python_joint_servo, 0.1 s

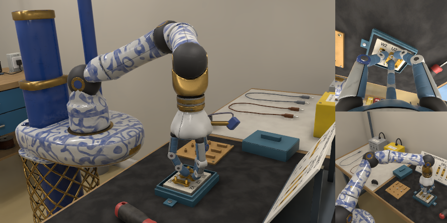R joints -24 65 -79 83 63 83 39, 567 -154 48, 0 0 -100, -8 -100 0, 15, tips 0 -15 147, 13 8 147, -13 8 146. Torso joints 425. Base. Camera 900 -715 402, -55 78 -31, 83 56 -5
arm.servo_j([-0.421, 1.127, -1.381, 1.453, 1.105, 1.448, 0.689])
arm.gripper.move(0.015)
arm.move_thumb(0.000, -0.015, 0.147)
arm.move_index(0.013, 0.008, 0.147)
arm.move_middle(-0.013, 0.008, 0.146)
torso.move(0.425)
base.move(0.000, 0.000, 0.000)

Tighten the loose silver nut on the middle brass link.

arm.servo_j([-0.410, 1.078, -1.322, 1.449, 1.042, 1.407, 0.228])
arm.move_index(0.013, 0.007, 0.147)
arm.move_middle(-0.013, 0.007, 0.146)
torso.move(0.424)
